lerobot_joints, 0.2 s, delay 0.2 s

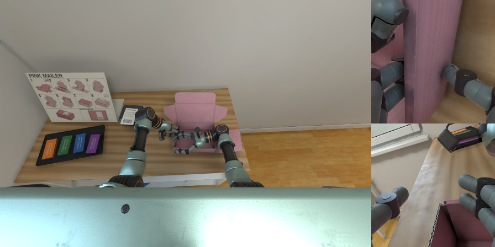R joints 7 -7 65 73 -96 -4, 380 44 105, -20 97 -13, 95 17 -25, 54, tips 0 -36 146, 12 35 147, -12 37 148. L joints 10 -7 79 26 -89 -89, 470 57 37, 0 -54 -84, 0 84 -54, 13, tips 0 18 142, 12 -12 144, -12 -12 144. Torso joints 824. Base. Head 0 60. Camera 116 -1 769, 51 0 -86, 0 -100 0
{"right_j1.pos": 6.9, "right_j2.pos": -6.7, "right_j3.pos": 65.1, "right_j4.pos": 73.0, "right_j5.pos": -96.1, "right_j6.pos": -4.4, "right_grip.pos": 43, "right_thumb_x.pos": 0.0, "right_thumb_y.pos": -35.7, "right_thumb_z.pos": 145.8, "right_index_x.pos": 11.5, "right_index_y.pos": 34.8, "right_index_z.pos": 146.8, "right_middle_x.pos": -11.5, "right_middle_y.pos": 36.7, "right_middle_z.pos": 147.5, "left_j1.pos": 10.3, "left_j2.pos": -7.4, "left_j3.pos": 79.1, "left_j4.pos": 25.6, "left_j5.pos": -89.1, "left_j6.pos": -89.0, "left_grip.pos": 10, "left_thumb_x.pos": 0.0, "left_thumb_y.pos": 17.9, "left_thumb_z.pos": 141.9, "left_index_x.pos": 11.5, "left_index_y.pos": -12.4, "left_index_z.pos": 143.7, "left_middle_x.pos": -11.5, "left_middle_y.pos": -12.0, "left_middle_z.pos": 143.9, "t1.pos": 823.8, "forward.pos": 0.0, "left.pos": 0.0, "turn_left.pos": 0.0, "pan.pos": 0.0, "tilt.pos": 59.7}

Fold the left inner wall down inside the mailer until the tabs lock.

{"right_j1.pos": 7.8, "right_j2.pos": -6.7, "right_j3.pos": 63.3, "right_j4.pos": 72.6, "right_j5.pos": -95.9, "right_j6.pos": -3.7, "right_grip.pos": 50, "right_thumb_x.pos": 0.0, "right_thumb_y.pos": -34.5, "right_thumb_z.pos": 145.8, "right_index_x.pos": 11.5, "right_index_y.pos": 34.0, "right_index_z.pos": 146.8, "right_middle_x.pos": -11.5, "right_middle_y.pos": 56.7, "right_middle_z.pos": 146.7, "left_j1.pos": 10.6, "left_j2.pos": -7.4, "left_j3.pos": 78.8, "left_j4.pos": 25.7, "left_j5.pos": -89.1, "left_j6.pos": -89.0, "left_grip.pos": 10, "left_thumb_x.pos": 0.0, "left_thumb_y.pos": 16.8, "left_thumb_z.pos": 141.6, "left_index_x.pos": 11.5, "left_index_y.pos": -12.1, "left_index_z.pos": 143.6, "left_middle_x.pos": -11.5, "left_middle_y.pos": -11.7, "left_middle_z.pos": 143.7, "t1.pos": 824.0, "forward.pos": 0.2, "left.pos": 0.2, "turn_left.pos": 0.0, "pan.pos": 0.1, "tilt.pos": 59.7}
